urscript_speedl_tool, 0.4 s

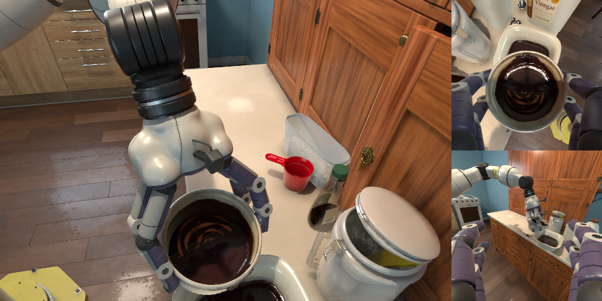R -387 294 -5, 62 11 78, 78 -11 -61, 202, tips 29 -117 235, 29 116 235, -29 116 235, -29 -116 235. L -23 457 271, 24 91 -34, -82 0 -57, 152, tips 30 88 234, 29 -89 235, -29 -87 235, -29 85 235. Camera 631, 1 67 74, 100 -1 0

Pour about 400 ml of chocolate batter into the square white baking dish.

speedl(in_tool([0.000, 0.000, 0.000, 0.00, 0.00, 0.00]), a=5) # right
rq_move(0) # right
set_thumb([0.000, 0.000, 0.000]) # right
set_index([0.000, 0.000, 0.000]) # right
set_middle([0.000, 0.000, 0.000]) # right
set_ring([0.000, 0.000, 0.000]) # right
speedl(in_tool([0.000, 0.000, 0.000, 0.00, 0.00, 0.00]), a=5) # left
rq_move(81) # left
set_thumb([0.000, 0.000, 0.000]) # left
set_index([0.000, 0.000, 0.000]) # left
set_middle([0.000, 0.000, 0.000]) # left
set_ring([0.000, 0.000, 0.000]) # left
